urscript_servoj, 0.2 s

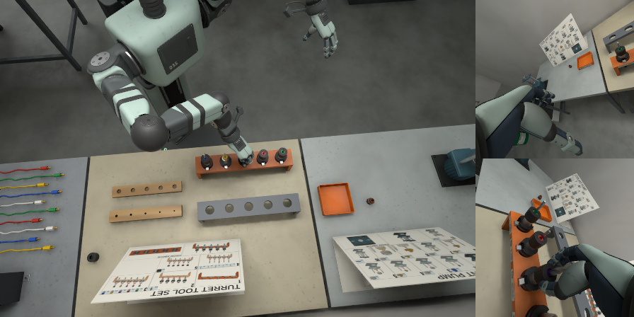R joints 106 15 68 113 73 29 9, 480 -49 152, 0 1 -100, 100 -2 0, 27, tips 13 18 104, 21 58 105, 5 57 105, -9 36 47. L joints 156 -14 -59 124 -56 -11 -15, 429 345 355, 0 0 -100, -100 0 0, 81, tips 13 10 103, 18 -89 104, 3 -89 105, -11 -90 102. Torso joints 758. Base. Camera 711 -310 1087, -24 24 -94, 71 71 0
servoj([1.8573, 0.2578, 1.1787, 1.9744, 1.2669, 0.5083, 0.1614]) # right
rq_move(171) # right
set_thumb([0.013, 0.018, 0.104]) # right
set_index([0.021, 0.058, 0.105]) # right
set_middle([0.005, 0.057, 0.105]) # right
set_ring([-0.009, 0.036, 0.047]) # right
servoj([2.7200, -0.2528, -1.0310, 2.1583, -0.9788, -0.1968, -0.2599]) # left
rq_move(0) # left
set_thumb([0.013, 0.010, 0.103]) # left
set_index([0.018, -0.089, 0.104]) # left
set_middle([0.003, -0.089, 0.105]) # left
set_ring([-0.011, -0.090, 0.102]) # left
set_torso([0.758])
set_base([0.000, 0.000, 0.0000])

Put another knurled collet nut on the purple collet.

servoj([1.9358, 0.0037, 1.0721, 1.8259, 1.4069, 0.2672, 0.6827]) # right
rq_move(217) # right
set_thumb([0.015, 0.033, 0.101]) # right
set_index([0.020, 0.051, 0.103]) # right
set_middle([0.005, 0.050, 0.103]) # right
servoj([2.7176, -0.2500, -1.0306, 2.1588, -0.9784, -0.1940, -0.2622]) # left
set_torso([0.759])
set_base([0.000, 0.000, 0.0002])
